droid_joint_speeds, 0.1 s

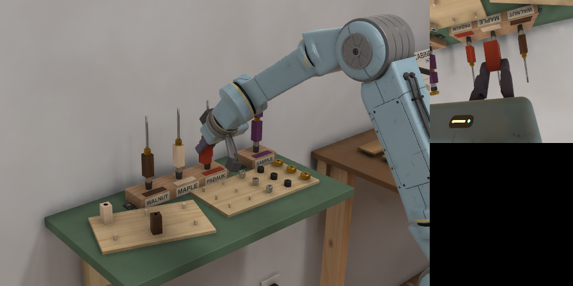R joints 2 27 5 99 -16 16 7, 691 16 1044, 65 1 -76, -2 100 0, 20. Torso joints 493. Base. Camera -317 831 1598, 70 -60 -39, -64 -77 1

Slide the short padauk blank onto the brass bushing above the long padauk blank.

[0.50, 0.14, 0.39, -0.68, 0.00, 0.66, -0.63, 0.84, 0.000, 0.000, 0.000, 0.00]
